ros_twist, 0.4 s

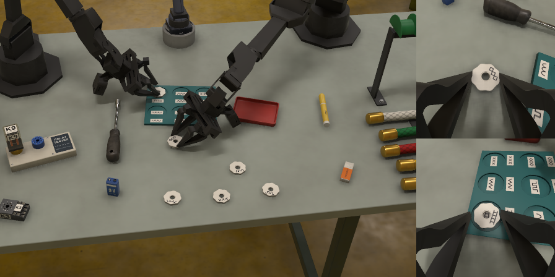R 240 -133 23, 5 66 -75, 100 -10 -2, 44. L 444 -116 16, 7 -66 -74, -99 -11 1, 39. Camera 1528 -396 1105, -68 23 -70, 28 96 3

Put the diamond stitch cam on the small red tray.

right_twist: {linear: {x: -0.012, y: -0.024, z: 0.156}, angular: {x: 0.10, y: -0.04, z: 0.01}}
right_gripper: {position: 0.066}
left_twist: {linear: {x: -0.049, y: 0.143, z: 0.118}, angular: {x: -0.04, y: -0.05, z: 0.08}}
left_gripper: {position: 0.035}
